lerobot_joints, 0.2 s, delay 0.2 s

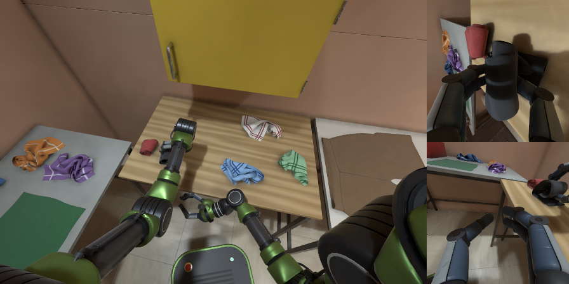R joints -18 -17 95 72 -80 -13, 367 79 800, 48 85 -21, 87 -42 26, 14, tips 0 -16 145, 12 15 147, -12 15 147. L joints -21 26 71 -9 -98 96, 619 142 823, 18 73 -66, -16 -64 -75, 26, tips 0 22 145, 12 -21 146, -12 -21 146. Torso joints 600. Base. Head -9 54. Camera 105 -12 1595, 57 -9 -82, -15 -99 0
{"right_j1.pos": -18.4, "right_j2.pos": -17.1, "right_j3.pos": 95.3, "right_j4.pos": 72.5, "right_j5.pos": -80.0, "right_j6.pos": -13.0, "right_grip.pos": 11, "right_thumb_x.pos": 0.0, "right_thumb_y.pos": -15.8, "right_thumb_z.pos": 145.4, "right_index_x.pos": 11.5, "right_index_y.pos": 15.1, "right_index_z.pos": 146.7, "right_middle_x.pos": -11.5, "right_middle_y.pos": 15.1, "right_middle_z.pos": 146.8, "left_j1.pos": -21.0, "left_j2.pos": 26.2, "left_j3.pos": 70.5, "left_j4.pos": -8.7, "left_j5.pos": -97.6, "left_j6.pos": 95.8, "left_grip.pos": 21, "left_thumb_x.pos": 0.0, "left_thumb_y.pos": 22.4, "left_thumb_z.pos": 145.0, "left_index_x.pos": 11.5, "left_index_y.pos": -20.9, "left_index_z.pos": 146.3, "left_middle_x.pos": -11.5, "left_middle_y.pos": -20.9, "left_middle_z.pos": 146.2, "t1.pos": 599.7, "forward.pos": 0.0, "left.pos": 0.0, "turn_left.pos": 0.0, "pan.pos": -8.7, "tilt.pos": 54.5}

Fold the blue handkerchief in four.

{"right_j1.pos": -18.4, "right_j2.pos": -17.1, "right_j3.pos": 95.3, "right_j4.pos": 72.5, "right_j5.pos": -80.0, "right_j6.pos": -13.0, "right_grip.pos": 11, "right_thumb_x.pos": 0.0, "right_thumb_y.pos": -16.6, "right_thumb_z.pos": 146.0, "right_index_x.pos": 11.5, "right_index_y.pos": 15.2, "right_index_z.pos": 146.8, "right_middle_x.pos": -11.5, "right_middle_y.pos": 14.6, "right_middle_z.pos": 146.9, "left_j1.pos": -17.5, "left_j2.pos": 25.9, "left_j3.pos": 74.7, "left_j4.pos": 3.9, "left_j5.pos": -100.2, "left_j6.pos": 93.9, "left_grip.pos": 29, "left_thumb_x.pos": 0.0, "left_thumb_y.pos": 28.4, "left_thumb_z.pos": 145.1, "left_index_x.pos": 11.5, "left_index_y.pos": -25.9, "left_index_z.pos": 146.3, "left_middle_x.pos": -11.5, "left_middle_y.pos": -25.9, "left_middle_z.pos": 146.2, "t1.pos": 599.7, "forward.pos": 0.2, "left.pos": 0.0, "turn_left.pos": 0.0, "pan.pos": -8.7, "tilt.pos": 54.4}
